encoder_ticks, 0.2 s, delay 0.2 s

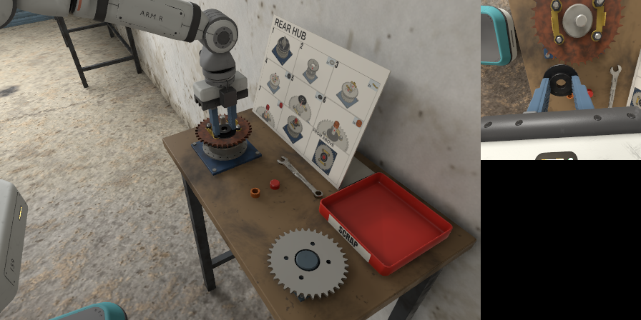R joints -4 38 78 0 64 -94, 682 46 146, 0 0 -100, 99 14 0, 32. Torso joints 483. Base. Camera 498 -594 605, 25 72 -65, 93 -36 -4
2001,2477,2936,2050,2781,978,32,483,0,0,2048

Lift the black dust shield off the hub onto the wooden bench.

2090,2470,3030,2048,2695,890,0,483,0,0,2048
